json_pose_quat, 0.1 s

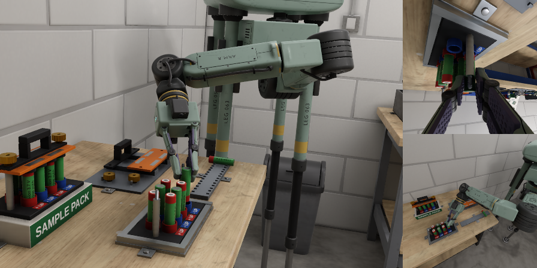R 735 -340 890, 78 9 -62, -11 99 1, 17. Base. Camera 1518 -432 1165, -96 15 -25, 14 99 6
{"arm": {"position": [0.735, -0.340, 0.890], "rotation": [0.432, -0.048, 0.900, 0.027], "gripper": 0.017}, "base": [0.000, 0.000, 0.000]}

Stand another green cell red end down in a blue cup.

{"arm": {"position": [0.736, -0.339, 0.885], "rotation": [0.433, -0.043, 0.900, 0.029], "gripper": 0.010}}
